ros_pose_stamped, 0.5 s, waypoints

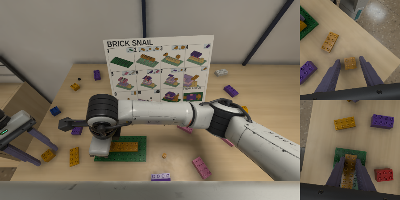R 285 167 34, 0 26 -97, 100 -1 0, 30. L 256 379 25, -26 -34 -91, -79 61 0, 53. Base. Head 0 54. Camera 143 0 523, 58 0 -81, 0 -100 0
right_pose: {position: {x: 0.2850, y: 0.1669, z: 0.0338}, orientation: {x: -0.705, y: -0.697, z: -0.093, w: 0.092}}
right_gripper: {position: 0.0303}
left_pose: {position: {x: 0.2564, y: 0.3789, z: 0.0245}, orientation: {x: 0.432, y: -0.876, z: 0.096, w: 0.194}}
left_gripper: {position: 0.0533}
base: {forward: 0.0000, left: 0.0000, turn_left: 0.000}
head: {pan: 0.000, tilt: 0.949}

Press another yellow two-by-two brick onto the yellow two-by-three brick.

right_pose: {position: {x: 0.2844, y: 0.1669, z: 0.0318}, orientation: {x: -0.703, y: -0.699, z: -0.093, w: 0.094}}
right_gripper: {position: 0.0000}
left_pose: {position: {x: 0.2561, y: 0.3782, z: 0.0237}, orientation: {x: 0.432, y: -0.876, z: 0.094, w: 0.193}}
left_gripper: {position: 0.0000}
